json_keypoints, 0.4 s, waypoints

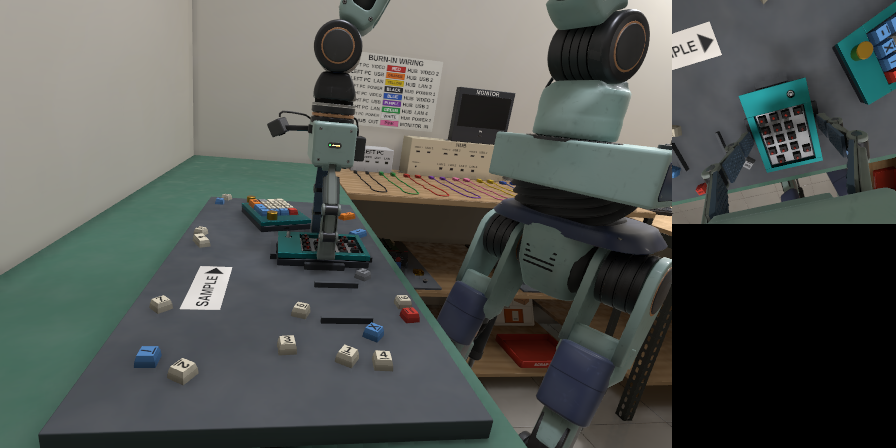R 444 -131 50, 0 0 -100, -40 -92 0, 107. Camera 748 374 253, -52 -80 -29, -85 52 10
{"arm": {"points": [444.0, -130.8, 170.2, 468.9, -72.3, 50.2, 418.5, -189.2, 50.3]}}

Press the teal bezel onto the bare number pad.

{"arm": {"points": [443.3, -130.4, 184.4, 468.2, -72.0, 64.3, 417.9, -188.9, 64.5]}}
